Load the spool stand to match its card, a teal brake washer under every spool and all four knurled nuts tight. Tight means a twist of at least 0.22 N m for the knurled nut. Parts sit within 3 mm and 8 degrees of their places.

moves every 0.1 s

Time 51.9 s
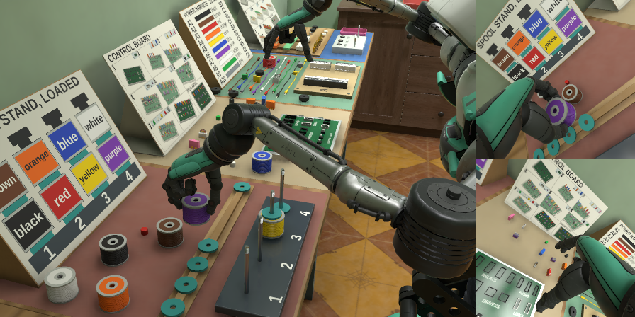C529 R533604591500600500404500529096t515488623i523606624m506606625r490540567l479539560e632586609 L482630448497600498592502460044t515484624i524424625m507424625r490459557l479459552e561593375

L536479530500497499500
L536479530500497499500
L537480530500497499500r500499499
L538485530500497499500e490491510
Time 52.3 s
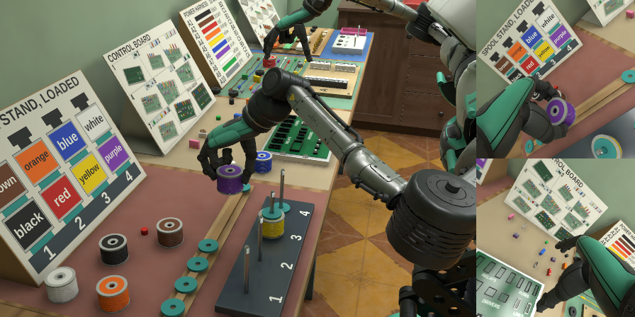C529 R533604591500600500404500529096t515488623i523606624m506606625r490540567l479539560e632586609 L497621460498600498594502465044t515484624i524424625m507424625r490458557l478459551e559591377

L539491531500497499500e488492512
L540495532500497499500e486491515
L539497532500497500500
L536498528500498500500
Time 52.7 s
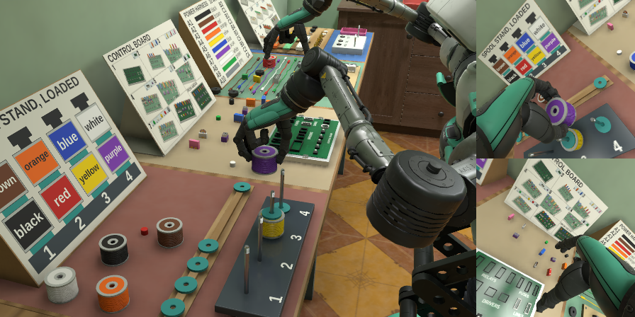C529 R533604591500600500404500529096t515488623i523606624m506606625r490540567l479539560e632586609 L514619474497600498595502469044t515484624i524424625m507424625r490458556l478459551e554587383

L530498523500498499500
L517498513
L506499505
hold
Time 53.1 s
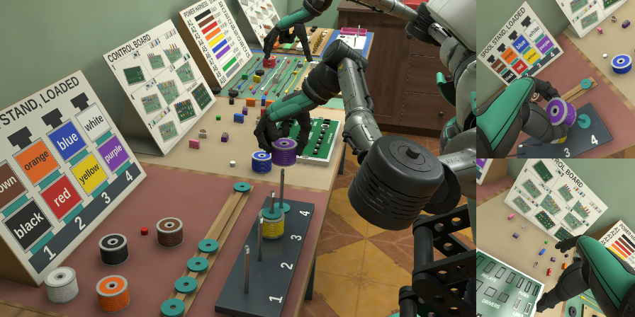C529 R533604591500600500404500529096t515488623i523606624m506606625r490540567l479539560e632586609 L522618480498600498596501471044t515484624i524424625m507424625r490458556l478459551e550585389

hold
L500505500
L500510500
L500511499
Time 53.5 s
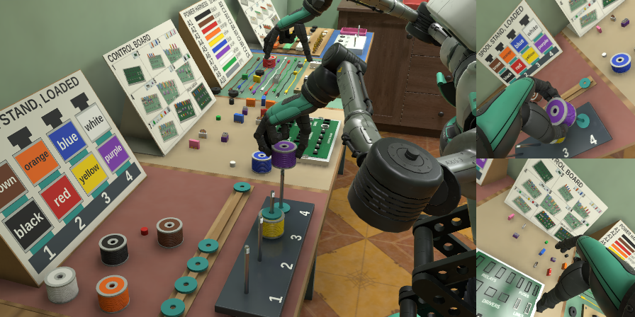C529 R533604591500600500404500529096t515488623i523606624m506606625r490540567l479539560e632586609 L522621480498600498596501471044t515484624i524424625m507424625r490458556l478459551e550586389

L499507499
L500505499
L500505500
L500506500
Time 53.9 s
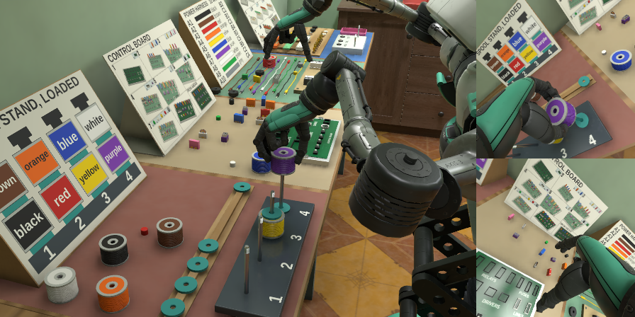C529 R533604591500600500404500529096t515488623i523606624m506606625r490540567l479539560e632586609 L522624480498600498596501471044t515484624i524424625m507424625r490458556l478459551e550588388

L501508500
L501517500
L500525500
L500529500e501508497
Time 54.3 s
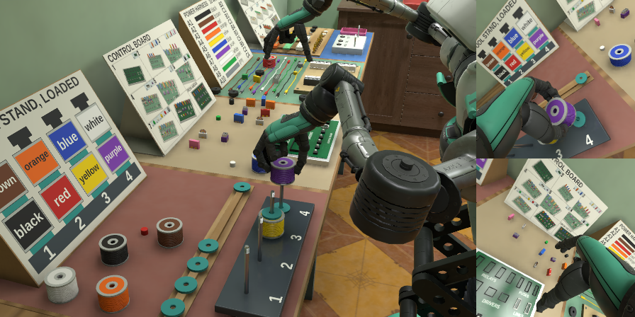C529 R533604591500600500404500529096t515488623i523606624m506606625r490540567l479539560e632586609 L522631480498600498596501471044t515484624i524424625m507424625r490458556l478459551e550591388

L500529500
L501529500
L501528500
L500520500
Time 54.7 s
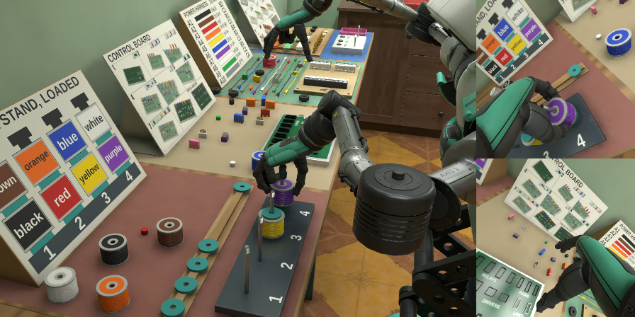C529 R533604591500600500404500529096t515488623i523606624m506606625r490540567l479539560e632586609 L522644480498600498596501471044t515484624i524425625m507424625r490458556l478459551e550595387

L500512499
hold
L501501500
hold
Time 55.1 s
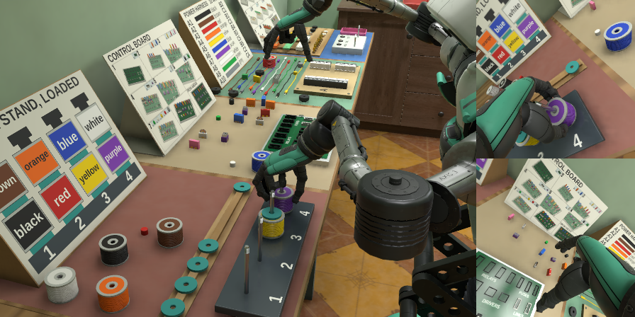C529 R533604591500600500404500529096t515488623i523606624m506606625r490540567l479539560e632586609 L522647480498600498596501471044t515484624i524425625m507424625r490458556l478459551e550596387

hold
L500500500500501500500t502490499i499506499m500504499r500499500
L500500500500502500500t501497500i500502500m500502500
L500499500500500500500t500501500i500499500m500499500r500501500
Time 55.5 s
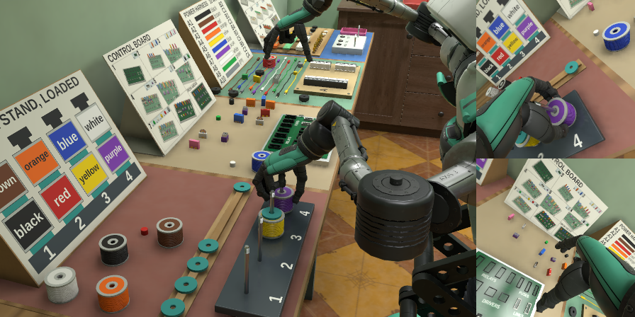C529 R533604591500600500404500529096t515488623i523606624m506606625r490540567l479539560e632586609 L522647480498600498595501470046t515485624i524424625m507424625r490457556l478459551e550596387

L500497500i500498500r500501500
L500487500500499500500t500501500i500498500m500498500
L500473500t500502500i500498500m500497500
L500460500t500506500i500494500m500494500r500500501l500501501e500483500
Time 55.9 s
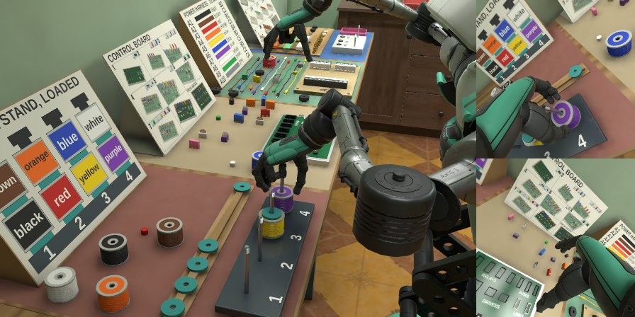C529 R533604591500600500404500529096t515488623i523606624m506606625r490540567l479539560e632586609 L522639480498600498596501471051t515487624i524421625m507421625r490458556l478459551e550594387

L499453502i500493500m500494500r500502503l501502503e498479505
L490458512r500501506l501502505
L480469523t500501500i499498500
L472487532r500500503
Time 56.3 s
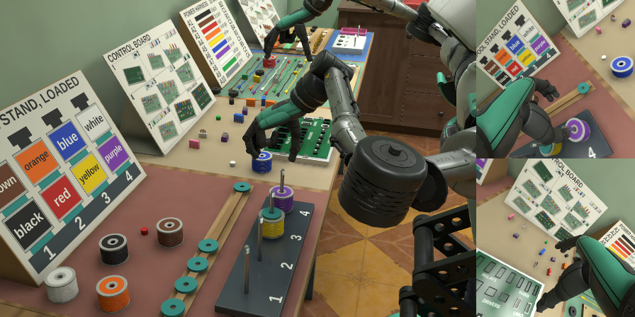C529 R533603591500600500404500529096t515488623i523606624m506606625r490540567l479539560e632586609 L516623486498600498596501471061t515491624i524415625m507416625r490459562l479461556e546587393

L469504536r500500502l500500502
L471522534r500500502
L476534528r500500502l500500502e488510527
L480537522r500500502l500500502
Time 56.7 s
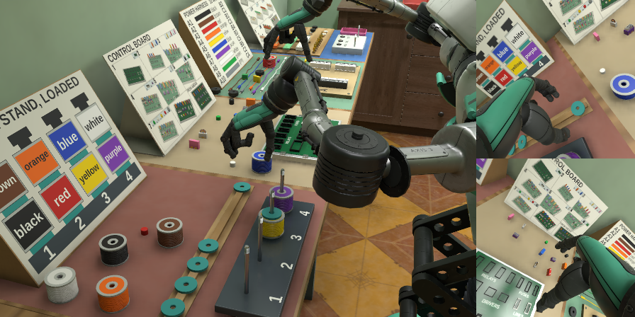C529 R533604591500600500404500529096t515488623i523606624m506606625r490540567l479539560e632586609 L505633500499600497596500471061t515491624i524415625m507416625r490460564l479461558e539589407

L484532518r500500502
L491521510
L497508503
hold
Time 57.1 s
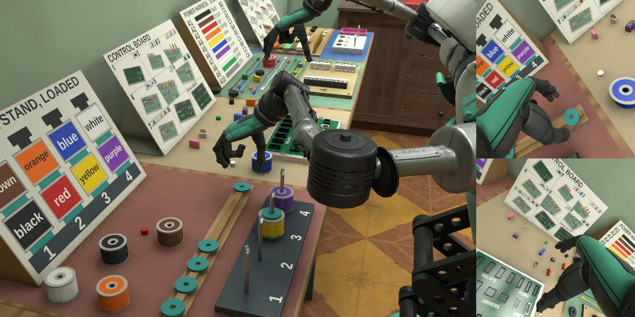C529 R533604591500600500404500529096t515488623i523606624m506606625r490540567l479539560e632586609 L501640504498600498596501471061t515491624i524415625m507416625r490460566l478461559e538593412

hold
L501511500t500497500i500502500m500503500
L500522500t500495500i500505500m500505500
L500528500t500495500m500505500
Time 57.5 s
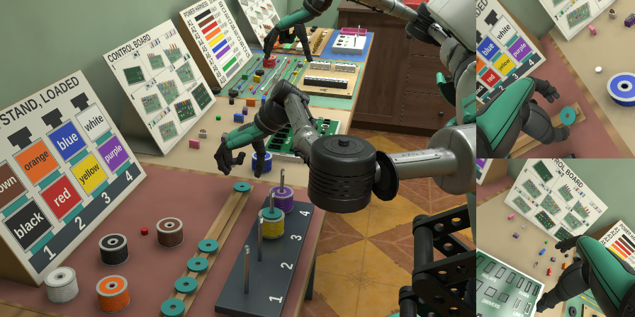C529 R533604591500600500404500529096t515488623i523606624m506606625r490540567l479539560e632586609 L501646504498600498596501471054t515488624i523419625m507419625r490460566l478461559e538595412

L500528499t500495500i500505500m500505500e500509501
L501522499t500496500i500505500m500505500
L501513500t500496500i500505500m500505500
L501506500t500496500i500505500m500505500
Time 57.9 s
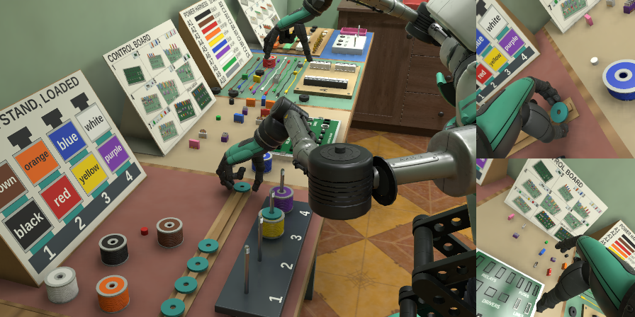C529 R533604591500600500404500529096t515488623i523606624m506606625r490540567l479539560e632586609 L502655504498600498596501471043t515483624i523425626m507425625r490460566l478461559e538598412

L500502500t500496500i500505500m500505500
Lt500496500i500505500m500505500
Lt500496500i500505500m500505500
Lt500501500i500505500m500501500
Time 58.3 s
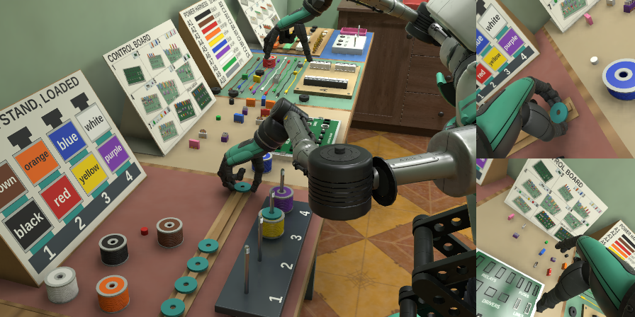C529 R533604591500600500404500529096t515488623i523606624m506606625r490540567l479539560e632586609 L501655504498600498596501471035t515480625i524430626m507430626r490460566l478461559e538599412

L500497500t500499500i500501500m500501500
L500486500t500493499i500502499m499503499r500500499l501500499
L501472498t501487498i500504499m499506498r500500497l501500497
L507461492t501489498i500504499m500505498
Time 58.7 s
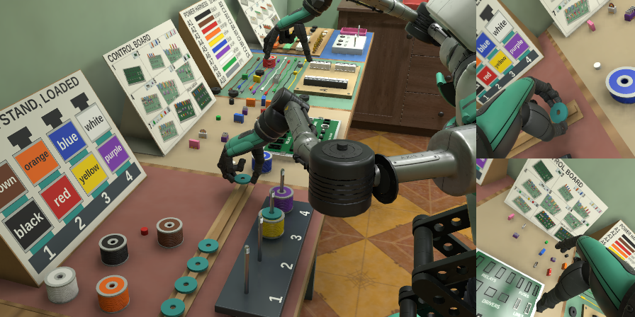C529 R533604591500600500404500529096t515488623i523606624m506606625r490540567l479539560e632586609 L502647503498600498596502471033t515479624i524431625m506431625r490460564l479461557e538597412

L513454486i499505499m500506498r500500497l501500497e505479485
L518453479t500490498r500500497e508479480
L522456474t500488498i499506499r500500497l500500498e511482475
L527464470t500487498i499507499m500507498r500500497l500500498e514486471
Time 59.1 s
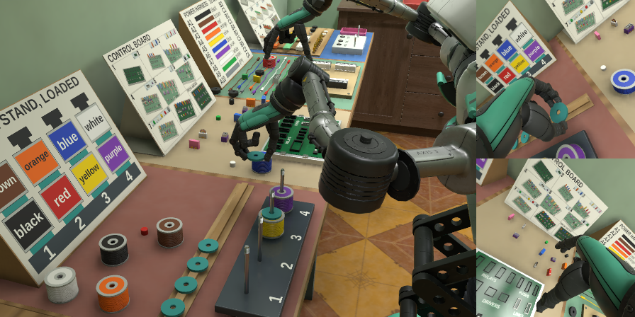C529 R533604591500600500404500529096t515488623i523606624m506606625r490540567l479539560e632586609 L510628494497600499596502471033t515479624i524431626m506431625r490460560l479461555e541589403

L530472466r500500497l500500498
L531483466i499507498l500499498
L528493469t501486497r500499498
L517498481
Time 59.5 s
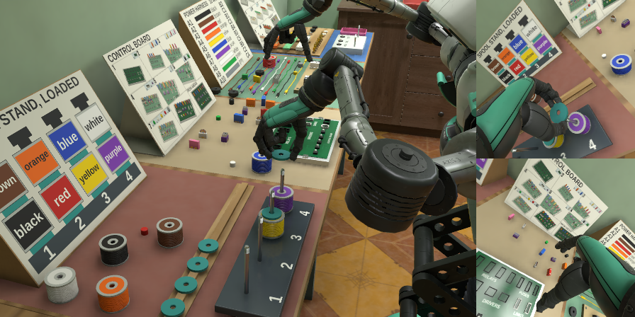C529 R533604591500600500404500529096t515488623i523606624m506606625r490540567l479539560e632586609 L522622480497600499596502471033t515479625i524431625m506431625r491459558l479460552e549587390

L506500493l500499499
Lr499499499
hold
L500501500
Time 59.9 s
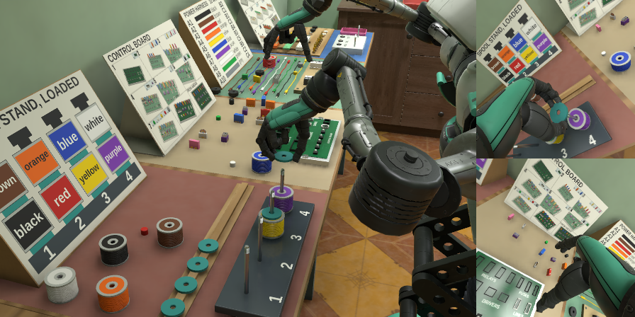C529 R533604591500600500404500529096t515488623i523606624m506606625r490540567l479539560e632586609 L522622480498600498596501471033t515479624i524431625m506431625r490458557l478459552e550587388

L500509500r500499499l500499499
L499517500
L499516500
L500509500
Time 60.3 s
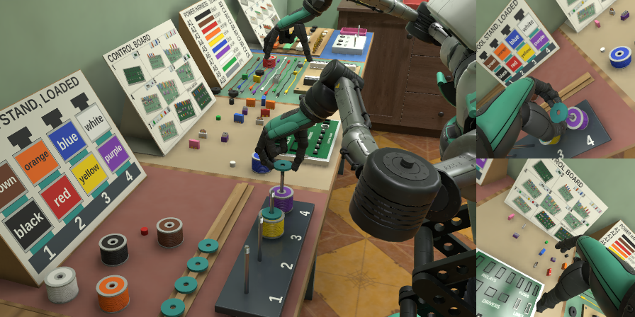C529 R533604591500600500404500529096t515488623i523606624m506606625r490540567l479539560e632586609 L522628480498600498596501471033t515479624i524431625m506431625r490458556l478458551e550589388

L501505500
L500504500
L500503500
L500503500
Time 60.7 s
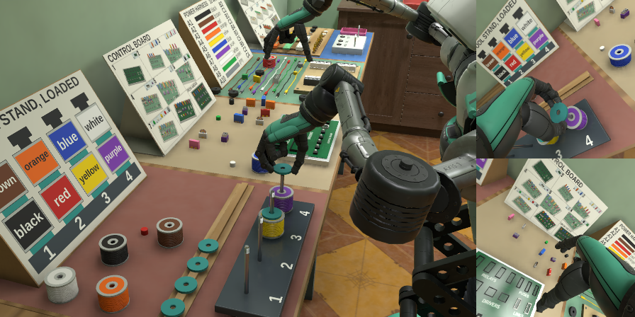C529 R533604591500600500404500529096t515488623i523606624m506606625r490540567l479539560e632586609 L522630480498600498596501471033t515479624i524431625m506431625r490458556l478458551e550590388

hold
hold
hold
L500505500
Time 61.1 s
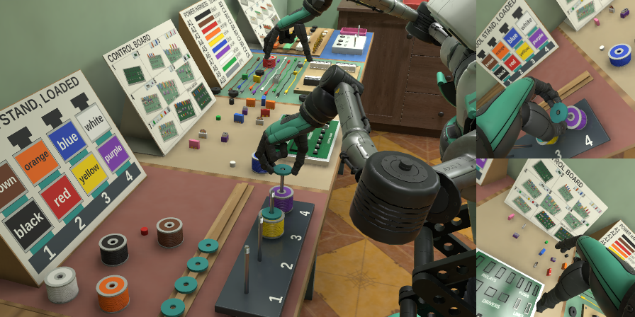C529 R533604591500600500404500529096t515488623i523606624m506606625r490540567l479539560e632586609 L522630480498600498596501471033t515479624i524431625m506431625r490458556l478458551e550590388

L500511500
L500519499e501504498
L500523499
L501519500
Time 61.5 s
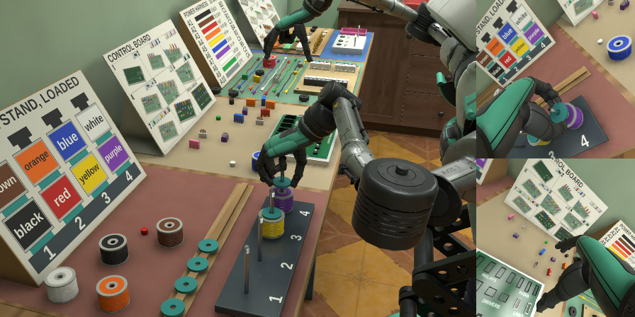C529 R533604591500600500404500529096t515488623i523606624m506606625r490540567l479539560e632586609 L522638480498600498596501471033t515479624i524431625m506431625r490458556l478458551e550592387

L501512500
L500506500
hold
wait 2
L501499500500501500500t501493499i500503499m500503499
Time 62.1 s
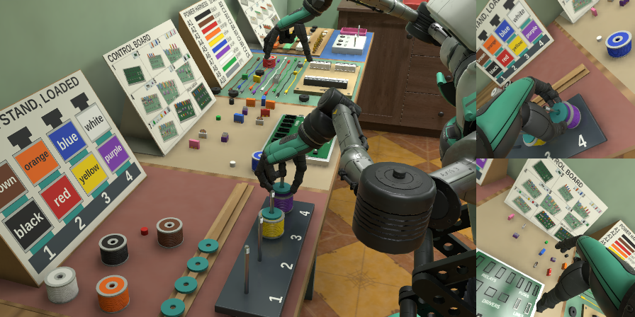C529 R533604591500600500404500529096t515488623i523606624m506606625r490540567l479539560e632586609 L522641480498600498596501471033t515479624i524431625m506431625r490458556l478458551e550594387

L500499500500502500500t499500500i500501500m500501500
L500499500500501501500t500501500i500499500m500499500
L500499500500499500500t500501500i500498500m500498500
L501498500500498500500t500501500i500497500m500497500
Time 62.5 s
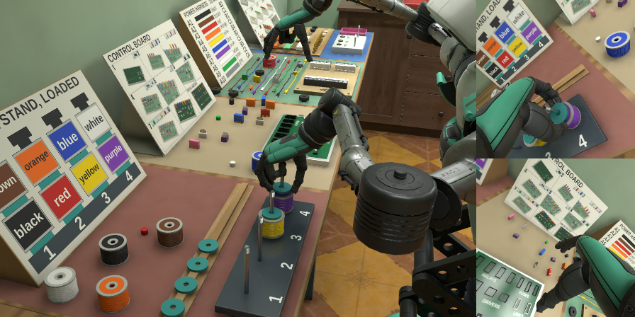C529 R533604591500600500404500529096t515488623i523606624m506606625r490540567l479539560e632586609 L522641480498600498595502470036t515481625i524430625m506430626r490458556l478458551e550594387

L500494500t500502500i500497500m500497500
L500485500t500507500i500492500m500491500r500500503l500501503
L500474501t500512500i500487500m500487500r500501504
L499464506t500514500i500484500m500484500r500503504l501502506
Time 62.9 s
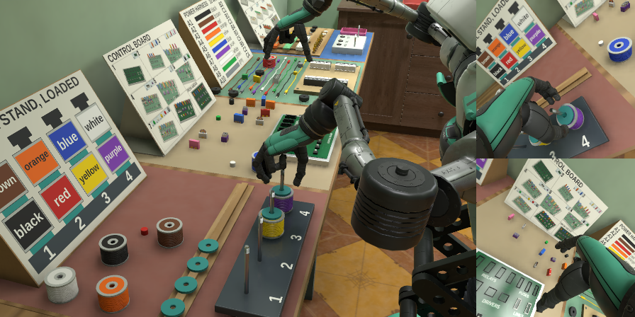C529 R533604591500600500404500529096t515488623i523606624m506606625r490540567l479539560e632586609 L522634480498600498596502471052t515488625i524421625m506420626r490458559l478459553e550592388

L498460513t500509500r500501505l500501503e491482516
L496472529l500500503e483483529
L493489543r500499503l500500502e477489543
L492502550r500500502e477495549
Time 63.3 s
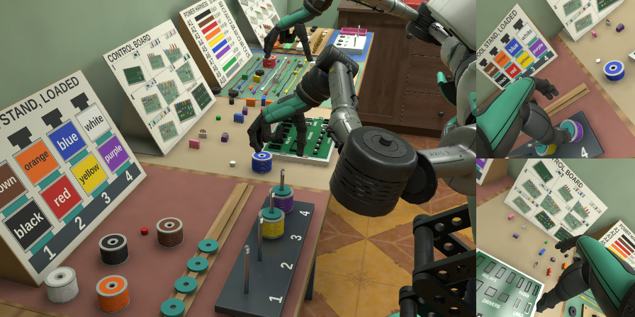C529 R533603591500600500404500530096t515488623i523606624m506606625r490540567l479539560e632586609 L520623492498600498596502471072t515497625i524410625m506409626r490459564l478460557e543585400

L492509551r500500502e481499549
L492514549l501500501e486502548
L493519547r500500501e489507546
L493521547e493507545
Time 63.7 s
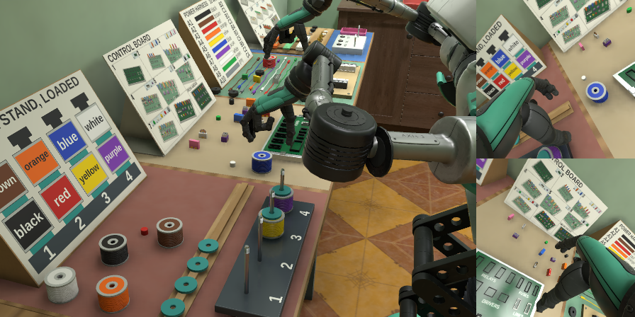C529 R533603591500600500404500529096t515488623i523606624m506606625r490540567l479539560e632586609 L517628513498600498596501471072t515497625i524410625m506409626r490459565l479460559e536586421

L493522547l500501501
L493518543
L495518534
L497510520
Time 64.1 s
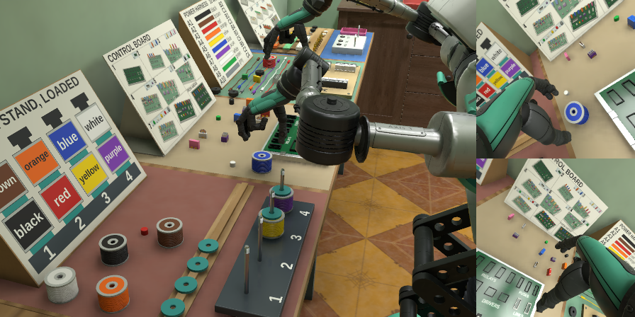C529 R533604591500600500404500529096t515488623i523606624m506606625r490540567l479539560e633586609 L514636531498600497596501471072t515497625i524410625m506409626r490459566l479461560e536589439

hold
hold
hold
hold
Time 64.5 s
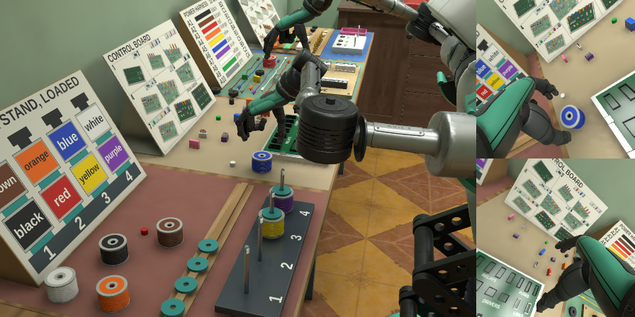C529 R533604591500600500404500529096t515488623i523606624m506606625r490540567l479539560e633586609 L514637533497600498596502471072t515497625i524410625m506409626r490459566l479461560e536590440

hold
L499511500t500497500i500505500m500505500
L499523500
L500530500t500497500i500505500m500505500e499511500
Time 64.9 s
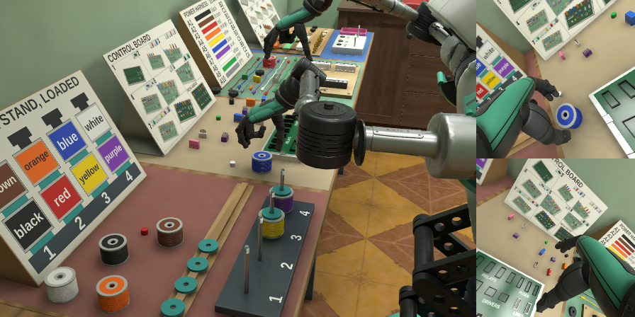C529 R533604591500600500404500529096t515488623i523606624m506606625r490540567l479539560e633586609 L514644533498600498596502471065t515494625i524414625m506414626r490459566l479461560e536593440

L500529500t500497500i500505500m500505500
L501523500t500497500i500505500m500505500
L501514499t500497500i500505500m500505500
L501506499t500497500i500505500m500506500
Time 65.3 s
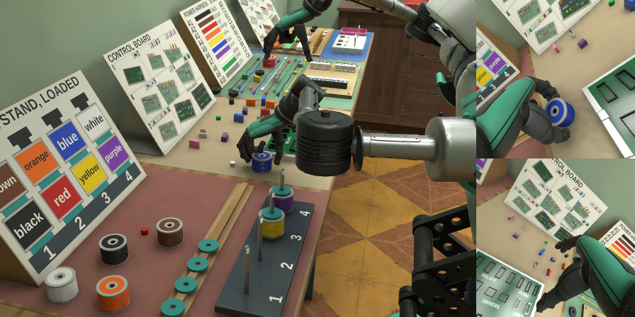C529 R533603591500600500404500529096t515488623i523606624m506606625r490540567l479539560e632586609 L514652533497600498596502471056t515491625i524420625m506420626r490459566l479461560e536597440

L500502500t500497500i500505500m500506500
Lt500496500i500505500m500506500
Lt500496500i500505500m500500499
Lt500496500i500505500
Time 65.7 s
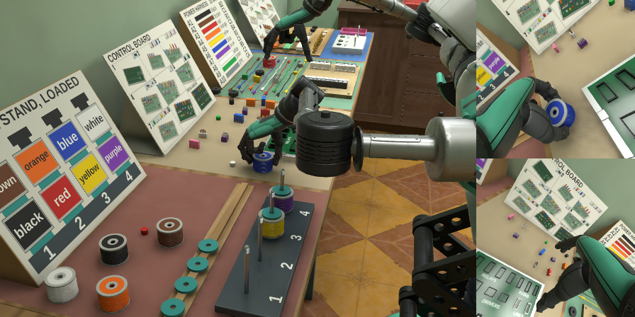C529 R533604591500600500404500529096t515488623i523606624m506606625r490540567l479539560e632586609 L514653533497600498596502471048t515488625i524426625m506424625r490459566l479461560e536597440

Lt500500499i500501500m500501500
Lt500495500i499502500m500504500l500500499
Lt501490499i499505499m500507499r500500497l501500498
Lt501486499i499507499m500507499l501500497
